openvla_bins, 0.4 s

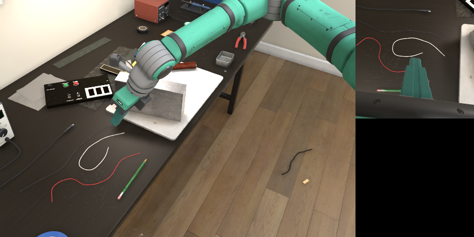R -181 6 960, -47 52 72, 51 -50 70, 0. Camera 1585, 6 -74 -67

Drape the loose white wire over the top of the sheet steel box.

99 158 135 154 94 89 0
